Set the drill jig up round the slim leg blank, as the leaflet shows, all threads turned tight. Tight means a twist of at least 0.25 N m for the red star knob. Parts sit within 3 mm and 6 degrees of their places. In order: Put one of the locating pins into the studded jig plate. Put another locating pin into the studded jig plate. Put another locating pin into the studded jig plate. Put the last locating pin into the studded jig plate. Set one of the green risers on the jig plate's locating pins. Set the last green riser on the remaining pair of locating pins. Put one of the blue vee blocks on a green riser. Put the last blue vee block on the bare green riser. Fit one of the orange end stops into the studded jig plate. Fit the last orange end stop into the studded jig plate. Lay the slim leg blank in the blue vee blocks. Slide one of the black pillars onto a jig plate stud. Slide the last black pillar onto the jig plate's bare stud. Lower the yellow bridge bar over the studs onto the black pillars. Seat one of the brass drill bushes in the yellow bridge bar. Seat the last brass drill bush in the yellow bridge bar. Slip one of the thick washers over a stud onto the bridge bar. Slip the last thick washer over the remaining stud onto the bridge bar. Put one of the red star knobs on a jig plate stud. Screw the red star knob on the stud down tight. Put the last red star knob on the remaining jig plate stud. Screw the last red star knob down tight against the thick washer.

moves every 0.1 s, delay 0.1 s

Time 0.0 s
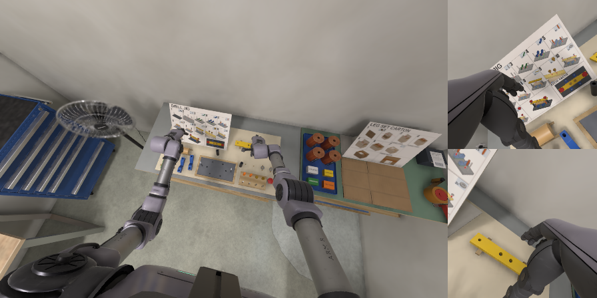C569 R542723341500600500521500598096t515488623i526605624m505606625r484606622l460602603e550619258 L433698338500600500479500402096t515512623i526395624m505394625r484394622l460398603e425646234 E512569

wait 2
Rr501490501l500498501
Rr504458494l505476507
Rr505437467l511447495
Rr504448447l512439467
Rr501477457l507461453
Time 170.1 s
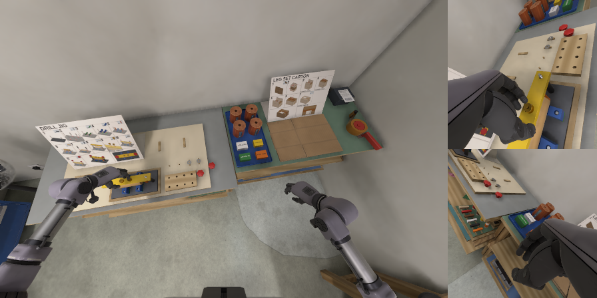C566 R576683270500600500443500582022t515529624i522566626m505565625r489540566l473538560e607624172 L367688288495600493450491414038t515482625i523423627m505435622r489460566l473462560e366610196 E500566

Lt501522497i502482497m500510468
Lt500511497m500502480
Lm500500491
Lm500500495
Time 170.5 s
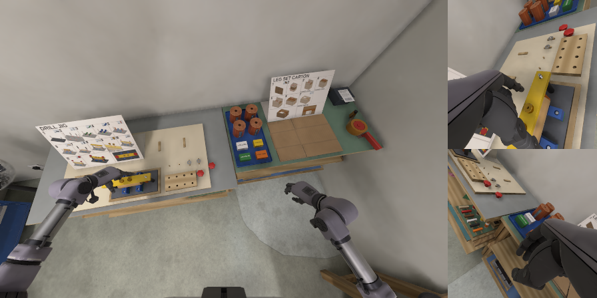C566 R576683270500600500443500582022t515529624i522566626m505565625r489540566l473538560e607624172 L367688288495600493450491414070t515511623i526396625m505457579r489460566l473462560e366610196 E500566

hold
hold
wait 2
L509502504t500491502i500504501
L520505509500501500500t500488502i499507501
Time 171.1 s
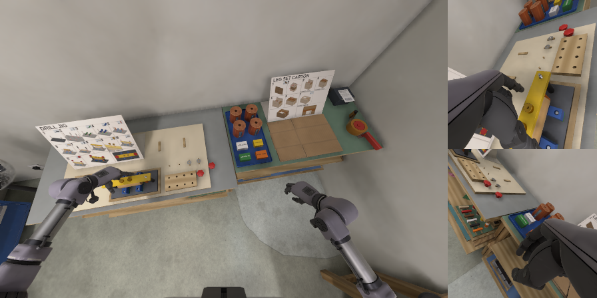C566 R576683270500600500443500582022t515529624i522566626m505565625r489540566l473538560e607624172 L367688288495600493450491414070t515512623i526397625m505457574r489460566l473462560e366610196 E500566

L534508515501502499500t500486501i499509500
L543510520501502499500t500488496i499506499
L548511523501502499500t500490492
L549511523501503500500t500491488i500504497
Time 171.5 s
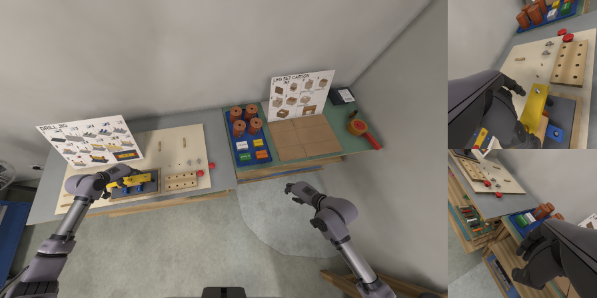C566 R576683269500600500443500582022t515529624i522566626m505565625r489540566l473538560e607624172 L382692295496600493447493415047t515495623i525409626m505457574r489460566l473462560e381628201 E500566

L549511523502503500500t500491487i499507493
L549511522501503499500t500490491i499509489
L550511523501503499500t500494495i499509486
L549511523501503499500i499509490
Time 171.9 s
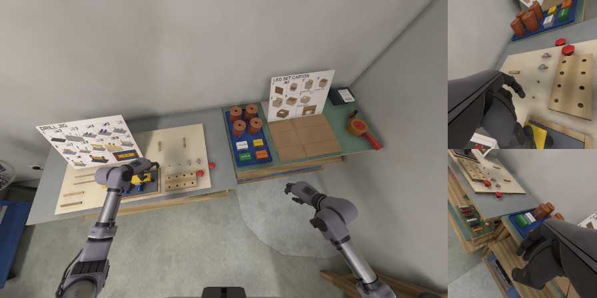C566 R576683269500600500443500582022t515529624i522566626m505565625r489540566l473538560e607624172 L400696303497600495444494417032t515484610i524417619m505457574r489460566l473462560e397640207 E500566

L550512523501503499500t500498499i500504498
L549511522501503500500t501493499i500502501m500500499r500500499l500500499
L549511523502502500500t500498500i500502499m500500499r500500501l500501500
L549511523502502499500i500502498m500500501r500500501
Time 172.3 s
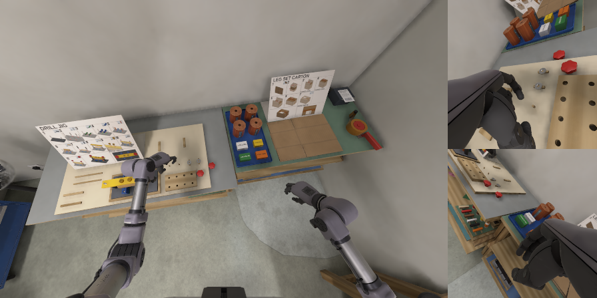C566 R576683270500600500443500582022t515529624i522566626m505565625r489540566l473538560e607624172 L421701313498600497441496420024t516479608i523424612m505457574r489460566l473462559e419648217 E500566

L549511522501503499500m500500501r500500501
L549511523501503499500i500502499
L547511522501503499500t500495499i499508497m500500498r500500498l500499499
L544512520502502500500t500500501i500501500m500500499r500500499l500499500
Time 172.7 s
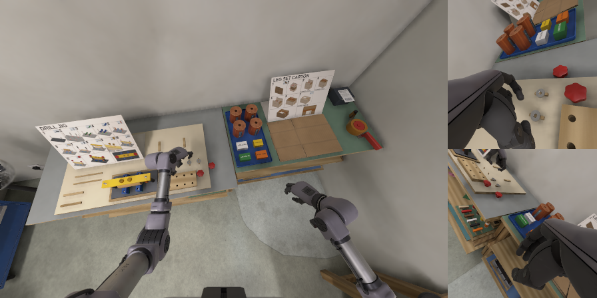C566 R576683270500600500443500582022t515529624i522566626m505565625r489540566l473538560e607624172 L442706322499600498438498422022t516479608i523426610m505457575r489460567l473463560e437648227 E500566

L532515514t500497500i500502500
L516516507501501500500t500502501i500497502m500500501r500500501
L504512502t500502500
L500507501
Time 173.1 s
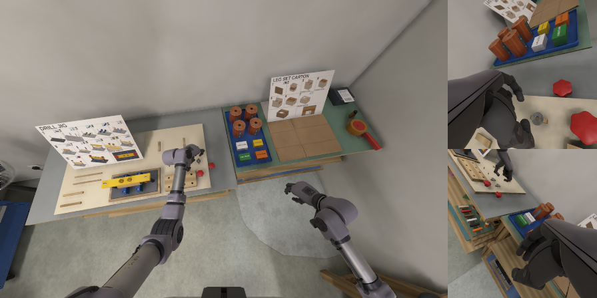C566 R576683270500600500443500582022t515529624i522566626m505565625r489540566l473538560e607624172 L455712328499600500436499423018t516476608i523430609m505457574r489460566l473462559e447645234 E500566

hold
hold
hold
hold
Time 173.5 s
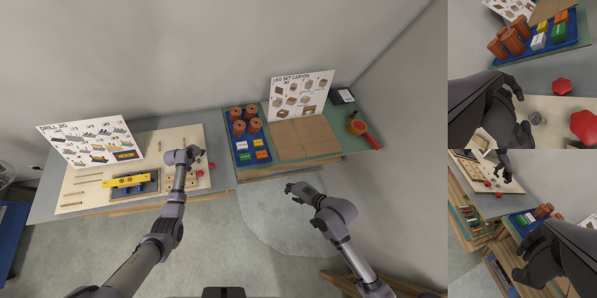C566 R576683270500600500443500582022t515529624i522566626m505565625r489540566l473538560e607624172 L456713329500600500435500424021t515479608i523428610m505457574r489460566l473462559e447645235 E500566

L500506499
L500513499
L500518499
L500519500
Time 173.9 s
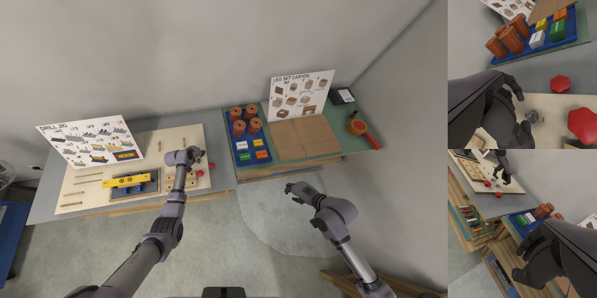C566 R576683270500600500443500582022t515529624i522566626m505565625r489540566l473538560e607624172 L456717328500600500435500424021t515479608i523428610m505457574r489460566l473462559e447645235 E500566

L500517500
L500514500
L500508500
hold
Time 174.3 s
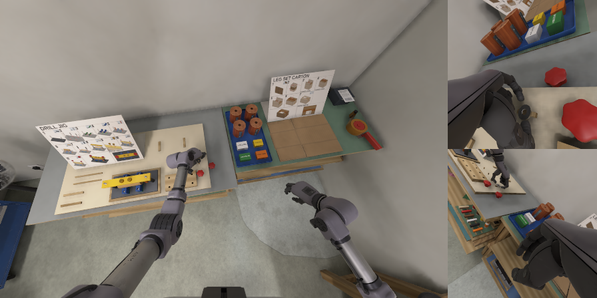C566 R576683270500600500443500582022t515529624i522566626m505565625r489540566l473538560e607624172 L456724328500600500435500424021t515479608i523428610m505457574r489460566l473462559e446644238 E500566

hold
Lt500498500i500502500
Lt500495500i499505499
Li499506499
Li500505500
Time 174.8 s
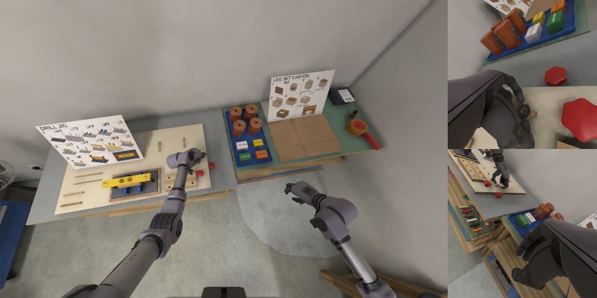C566 R576683270500600500443500582022t515529624i522566626m505565625r489540566l473538560e607624172 L456724328500600500435500424017t515476608i523432610m505457574r489460566l473462559e446643238 E500566

Li500505500
Lt500499500i500505500
Lt500498500i500505500
Lt500497500i500505500
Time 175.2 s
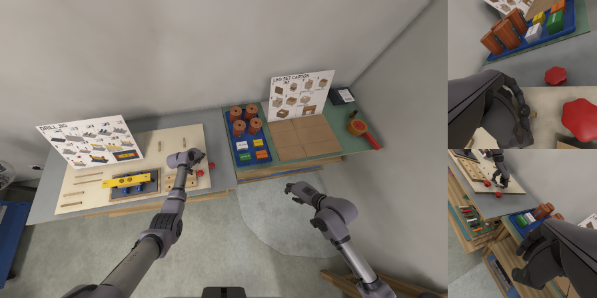C566 R576683270500600500443500582022t515529624i522566626m505565625r489540566l473538560e607624172 L456724328500600500435500424011t515473609i522438610m505457574r489460566l473462559e446643238 E500566

Lt500499499i500501499
L500501499t501497498i500503497m500500497r500500497l500500498
hold
Lt501495499i500505499m500500497r500500497l500500497
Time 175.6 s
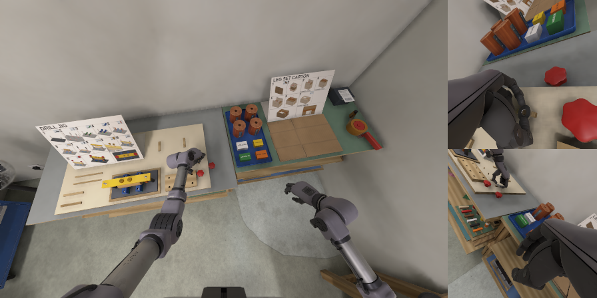C566 R576683270500600500443500582022t515529624i522566626m505565625r489540566l473538560e607624172 L456724328500600500435500424011t515473608i522438609m505456572r489460564l473462558e446644238 E500566

Lm500500497r500500497
Lm500500497r500500497l500500498
Lm500500497r500500497l500500498
L499500500
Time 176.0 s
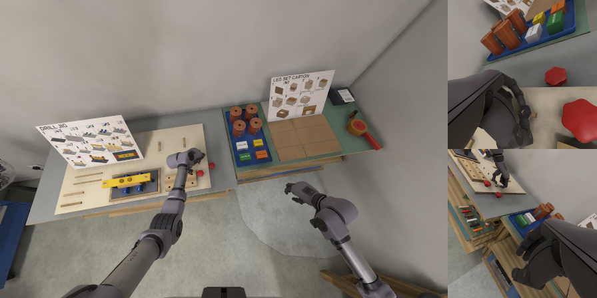C566 R576683270500600500443500582022t515529624i522566626m505565625r489540566l473538560e607624172 L456724328500600500435500424011t515473609i522439610m505456569r489460561l473462555e446644238 E500566

L496493499m500500497r500499498l500500498
L489485499500499500500
L473483497500498500500
L457486495500496500500i500505497m500499498r500499498l500499499
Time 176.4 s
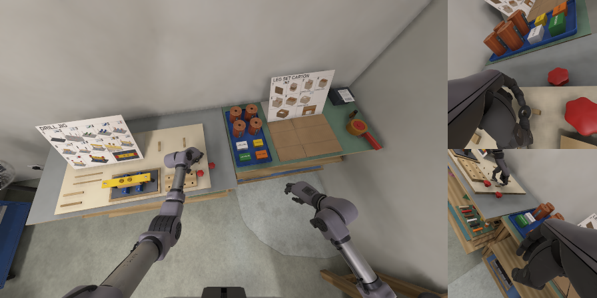C566 R576683270500600500443500582022t515529624i522566626m505565625r489540566l473538560e607624172 L453720328500600500436500423011t515473609i522439610m505456566r488459559l473462554e445644236 E500566

L447488494500496500500
L446489494500496499500
L447489495500496499500
L446489494499496500500
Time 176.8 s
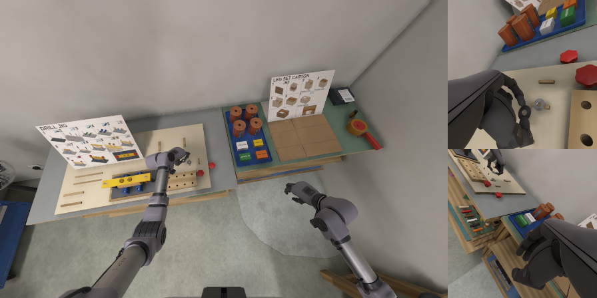C566 R576683270500600500443500582022t515529624i522566626m505565625r489540566l473538560e607624172 L431715326500600500441500419011t515473609i522439610m505455564r488458557l473461553e432646232 E500566

L445488494499496500500
L446488494500496500500
L446488494500495500500
L446489494500495500500
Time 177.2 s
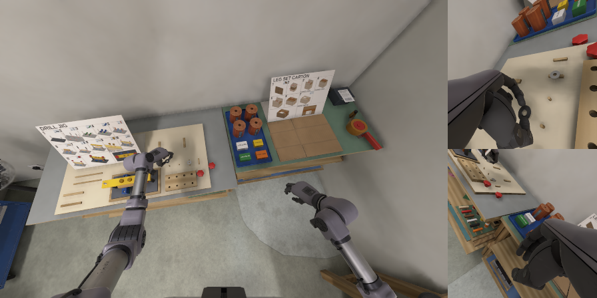C566 R576683270500600500443500582022t515529624i522566626m505565625r489540566l473538560e607624172 L406709323500600500447500415011t515473609i522439610m505455564r488458557l473461553e412643228 E500566

L446489494500496500500
L447489493500496500500
L448488492500496500500
L449488489500496500500
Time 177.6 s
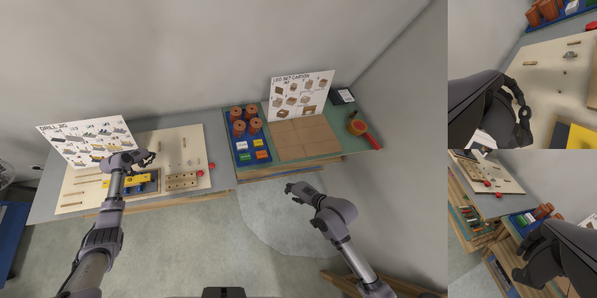C566 R576683270500600500443500582022t515529624i522566626m505565625r489540566l473538560e607624172 L383704320500600500452500412011t515473609i522439610m505455564r488458557l473461553e397636227 E500566

L450488485500495500500
L451489479500495501500
L453489473500496501500
L457489469500496500500
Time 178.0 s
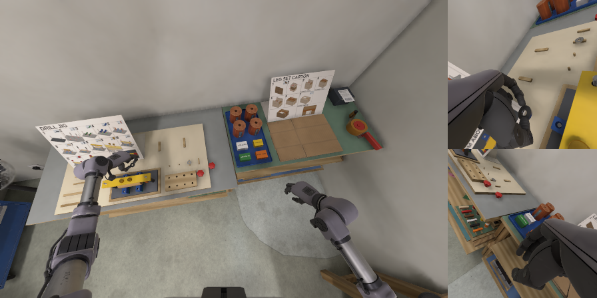C566 R576683270500600500443500582022t515529624i522566626m505565625r489540566l473538560e607624172 L365700313500600500457500410011t515473609i522439610m505455564r488458557l473461553e387630224 E500566

L460489465500496500500
L462489461500496500500
L464490460500497500500
L467491464500497499500
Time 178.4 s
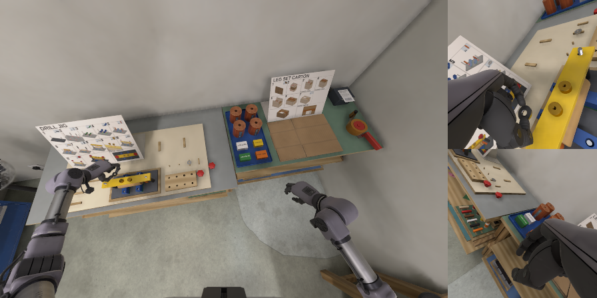C566 R575683269500600500443500582022t515529624i522566626m505565625r489540566l473538560e607623172 L348695298499600500462500407011t515473609i522439610m505455564r488458557l473461553e374620211 E500566

L474495472500497499500
L483500482500498500500
L493503491
L498503497
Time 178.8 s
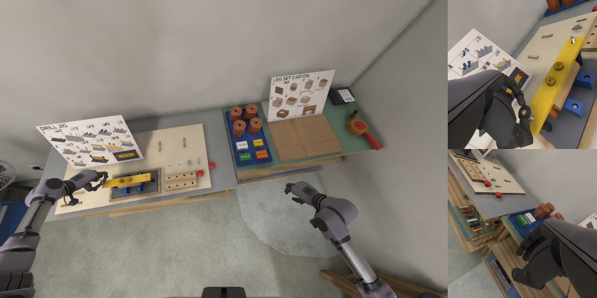C566 R576683270500600500443500582022t515529624i522566626m505565625r489540566l473538560e607624172 L338694288500600500466500406011t515473609i522439610m505455564r488458557l473461553e366610204 E500566

L500502500
hold
hold
L500501501498500499500
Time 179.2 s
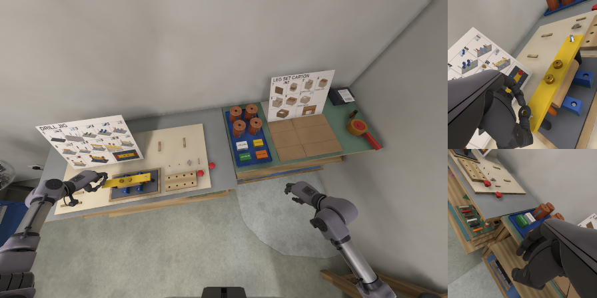C566 R576683270500600500443500582022t515529624i522566626m505565625r489540566l473538560e607624172 L338694288500600500466500406011t515473609i522439610m505455564r488458557l473461553e366611204 E500566

L501501502
L501502502498500499500
L500505500
L500506501
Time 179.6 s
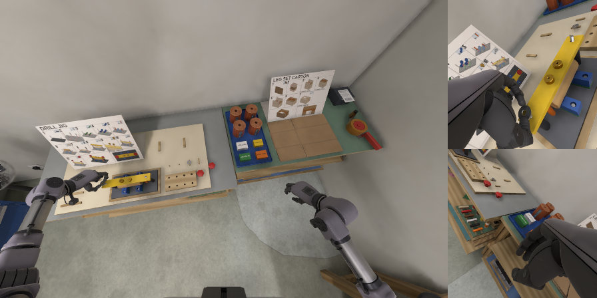C566 R576683270500600500443500582022t515529624i522566626m505565625r489540566l473538560e607624172 L338695288501600497465498406011t515473609i522439610m505455564r488458557l473461553e367612206 E500566

L500506500
L500504500
hold
hold
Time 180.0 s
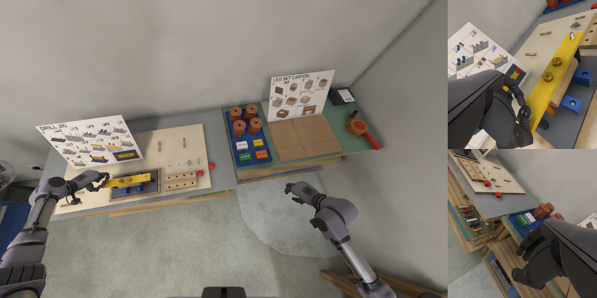C566 R576683270500600500443500582022t515529624i522566626m505565625r489540566l473538560e607624172 L338697288501600497465498406011t515473609i522439610m505455564r488458557l473461553e369614207 E500566

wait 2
L500504500
L500508500t500496499i500503499l500499499
Lt500499500i500501500l500500499
L500502500t500501500i500499500l500501500
Ll500501501
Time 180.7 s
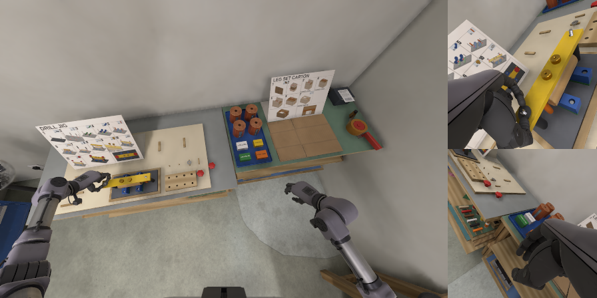C566 R576683270500600500443500582022t515529624i522566626m505565625r489540566l473538560e607624172 L338699288501600497465498406011t515473609i522439610m505455564r488458557l472461552e370616209 E500566

Lt500502500i500498500
Lt500503500i500495500m500501503r500501503l500500502
Lt500505500i501492500m500500506r500501505l500501504
Lt500505500i501492500m500501507r500501505l500501505
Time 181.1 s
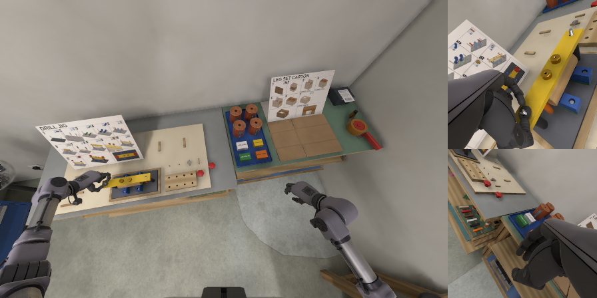C566 R576683270500600500443500582022t515529624i522566626m505565625r489540566l473538560e607624172 L338699288501600497465498406014t515475609i522437610m505456565r488458557l473461553e370616209 E500566

Lt500503500m500500506r500501505
Lt500500499m500500504r500501504l500500503
L501495501
L503486503r500500502
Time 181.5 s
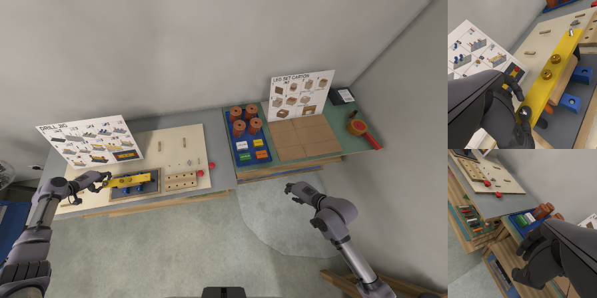C566 R576683270500600500443500582022t515529624i522566626m505565625r489540566l473538560e607624172 L338699288501600497465498406022t515479609i523429610m505456573r489460564l473462558e370616209 E500566

L512483510500502500500m500500501
L527493523500505500500
L540503534500507500500
L546508539501508500500
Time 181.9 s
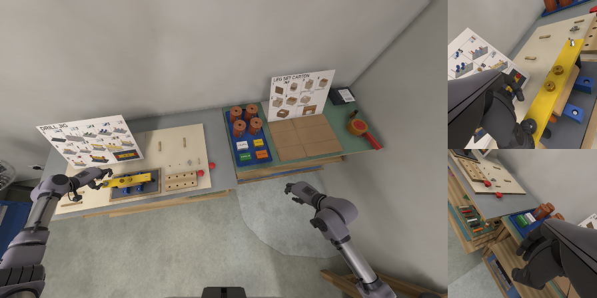C566 R575683269500600500443500582022t515529624i522566626m505565625r489540566l473538560e607624172 L343695293501600497463498407021t515479608i523429610m505456574r489460566l473462559e370615208 E500566

L545507539501508500500
L545507539501508500500
L545507538500507500500
L546508534500507501500
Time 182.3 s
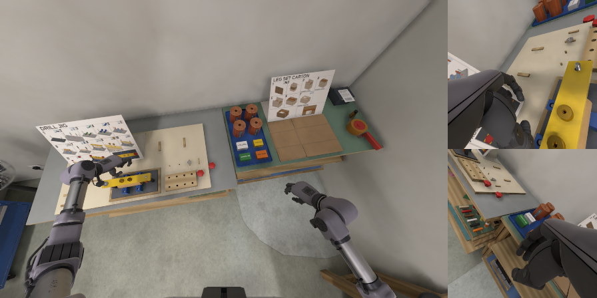C566 R576683270500600500443500582022t515529624i522566626m505565625r489540566l473538560e607624172 L365698311501600498451499413021t515479608i523429610m505456574r489460566l473462559e386629224 E500566

L549508531501508501500
L553509526501508500500
L555508520500508500500
L556508513500508500500
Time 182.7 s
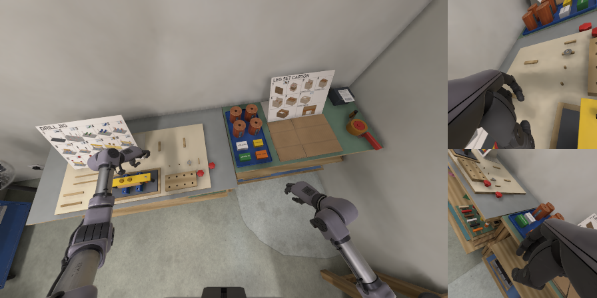C566 R576683270500600500443500582022t515529624i522566626m505565625r489540566l473538560e607624172 L386702323500600499442499419021t515479608i523429610m505456574r489460566l473462559e401636234 E500566

L557507507501508500500
L557508502501507500500
L558508500500507500500
L558507501500508500500
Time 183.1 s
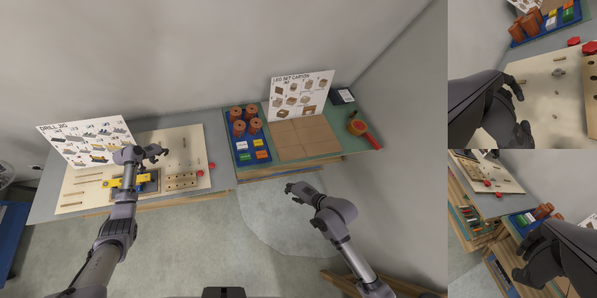C566 R576683269500600500443500582022t515529624i522566626m505565625r489540566l473538560e607624172 L410705326500600499433499426021t515479608i523429610m505456574r489460566l473462559e415642234 E500566

L559507501500508500500
L558508500500507500500
L549510500500506499500
L530515500500504500500
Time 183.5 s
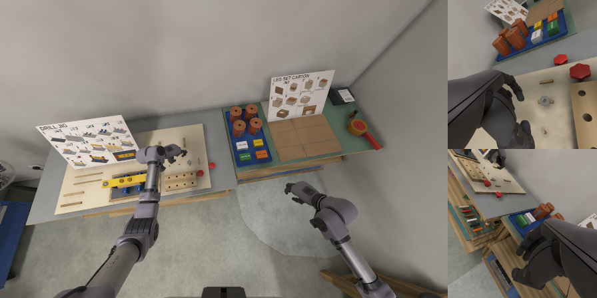C566 R576683270500600500443500582022t515529624i522566626m505565625r489540566l473538560e607624172 L432708326500600499426499433021t515479608i523429610m505456574r489460566l473462559e428644235 E500566

L513515500500502500500
L505510500
L501505500
hold
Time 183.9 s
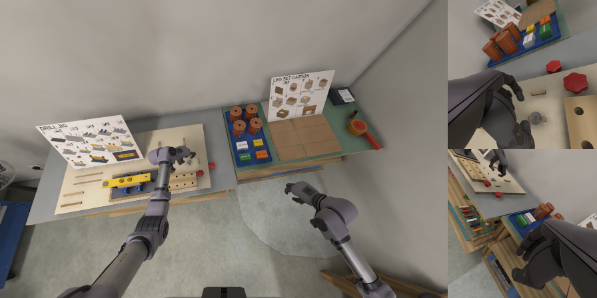C566 R576683270500600500443500582022t515529624i522566626m505565625r489540566l473538560e607624172 L441713326500600499423499436021t515479608i523429610m505456574r489460566l473462559e434644237 E500566

hold
hold
L500506500
L501513500501500500500
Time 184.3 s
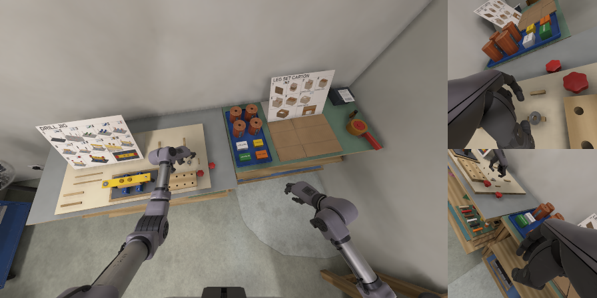C566 R576683270500600500443500582022t515529624i522566626m505565625r489540566l473538560e607624172 L441714326500600499423500436021t515479608i523429610m505456574r489460566l473462559e434644237 E500566

L501517500
L500519499
L500518500
L500514500
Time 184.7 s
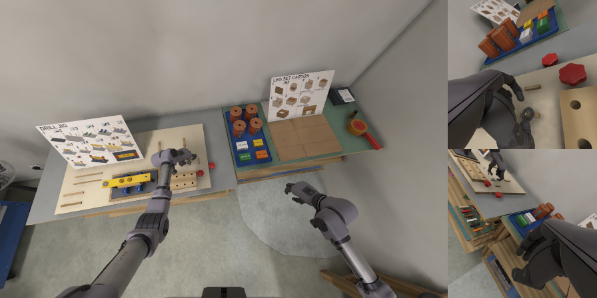C566 R576683270500600500443500582022t515529624i522566626m505565625r489540566l473538560e607624172 L441721326500600500423500436021t515479608i523429610m505456574r489460566l473462559e434643239 E500566

hold
L500502500
hold
Lt500499501i500502500
Lt500495501i499505500
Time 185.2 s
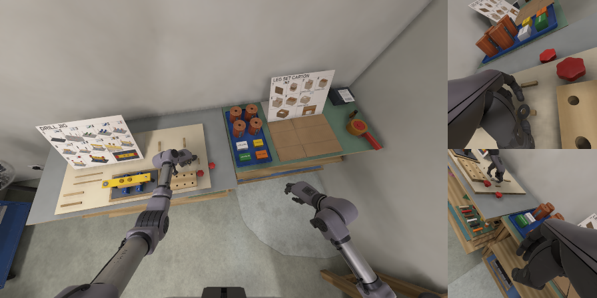C566 R576683270500600500443500582022t515529624i522566626m505565625r489540566l473538560e607624172 L441724326500600500423500436021t515479608i523429610m505456574r489460566l473462559e434642241 E500566

hold
Lt500496500i499505500
Li499506500
hold
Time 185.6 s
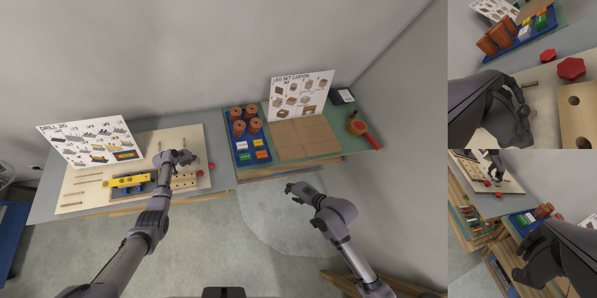C566 R576683270500600500443500582022t515529624i522566626m505565625r489540566l473538560e607624172 L441724326500600500423500436012t515473609i522436610m505456574r489460566l473462559e434642241 E500566

Lt500499500i499506500
Lt500501499i500501499
Lt501498499i500503498m500500498r500500498l500500498
L500501499t501497498m500500497r500500497
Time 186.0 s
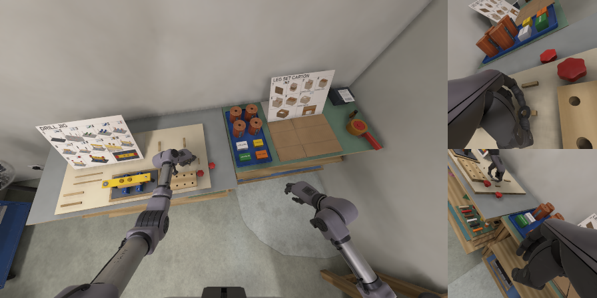C566 R576683270500600500443500582022t515529624i522566626m505565625r489540566l473538560e607624172 L441724326500600500423500436012t515474608i522439609m505456574r489460566l473462559e434642241 E500566

Lt501495499i500504499m500500497l500500497
Lm500500497r500500497
Lt500497499i500504499m500500497r500500497l500500498
Lm500500497l500500498
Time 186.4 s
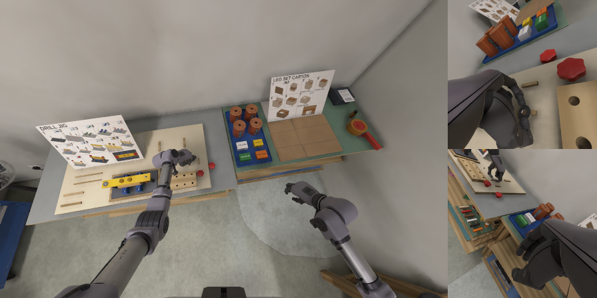C566 R576683270500600500443500582022t515529624i522566626m505565625r489540566l473538560e607624172 L441724326500600500423500436011t515473609i522439610m505456570r489460562l473462556e434643240 E500566

Lm500500497r500499498l500500498
L500500500t501496498i500505498m500500497r500499498l500499498
L498492499m500500497r500499498
L494484496i500504498r500499498l500499499
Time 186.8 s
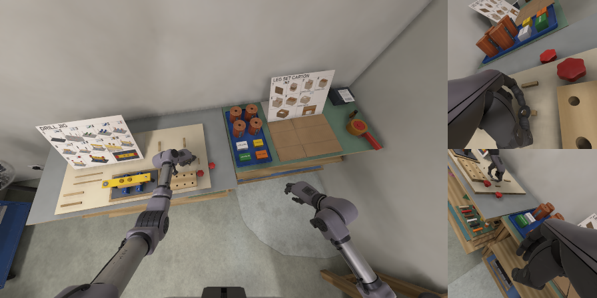C566 R576683270500600500443500582022t515529624i522566626m505565625r489540566l473538560e607624172 L441722326500600500423500436011t515473608i522439610m505456566r488459559l473462554e434643240 E500566

L481478489t501498499i500503498m500499500r500499500
L469477482m500500501r500500501
L461476478t500498499m500500502l500500501
L460476477r500501501
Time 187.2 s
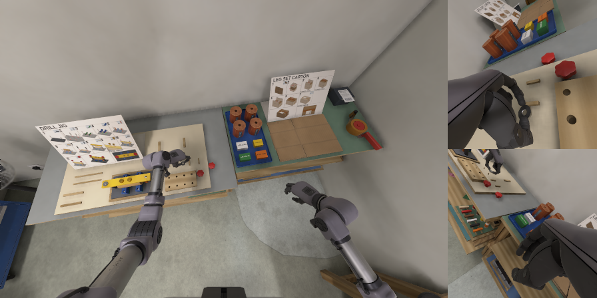C566 R575683270500600500443500582022t515529624i522566626m505565625r489540566l473538560e607624172 L430713319500600501423500436011t516473608i522439610m505456566r488458559l473461553e425646229 E500566

L459475477i500504499
L460476478t501497499
L459475477i500504498m500500499r500500499l500500499
L460476477t501495498i500506497r500499499
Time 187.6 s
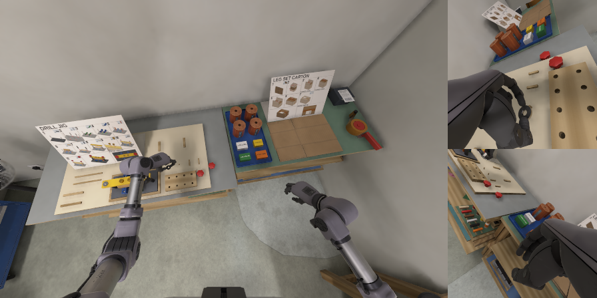C566 R576683270500600500443500582022t515529624i522566626m505565625r489540566l473538560e607624172 L415703311500600501423500436011t515473608i522439610m505456567r488459560l473461554e412645221 E500566

L460476477m500500498r500499498
L460476477l500499499
L462479479t500496499
L468485482t500495499
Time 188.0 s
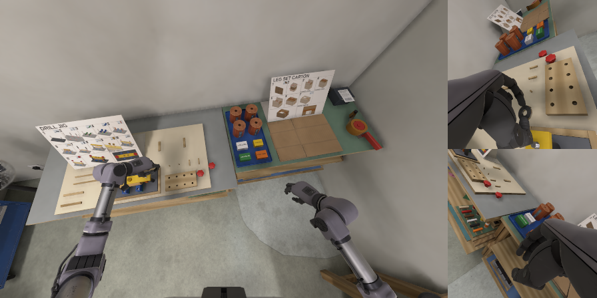C566 R575683269500600500443500582022t515529624i522566626m505565625r489540566l473538560e607623172 L396692300500600500423500436011t515473609i522439610m505456565r488458558l472460553e387634208 E500566

L479497488t501496499i500505498
L489509494t501496499i500504499m500500501r500500501l500501501
L497511498m500500502r500501502
L499507499t501496498l500501502
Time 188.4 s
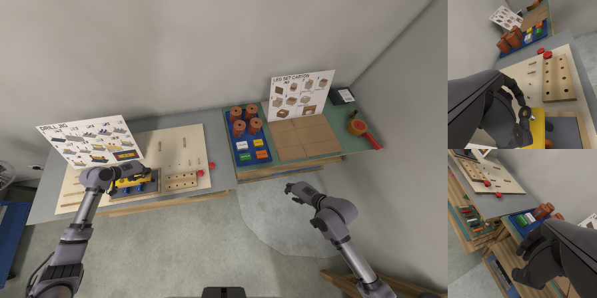C566 R576683270500600500443500582022t515529624i522566626m505565625r489540566l473538560e607624172 L390693297500600500423500436011t515473609i522439610m505456566r488458558l472461553e382629205 E500566

Lm500500502
hold
hold
L501501501499500499500
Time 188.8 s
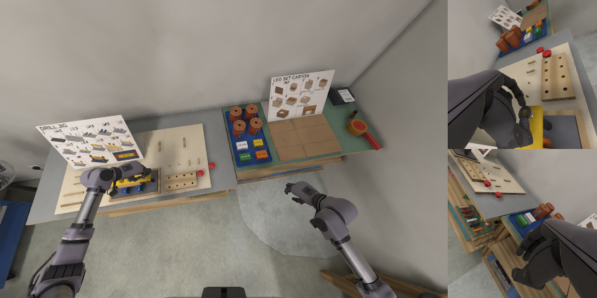C566 R576683270500600500443500582022t515529624i522566626m505565625r489540566l473538560e607624172 L390694297500600500423500436011t515473609i522439611m505456568r488459560l473461555e383630205 E500566

L501501502
L501502502499500499500
L501504501
L501506500500500499500
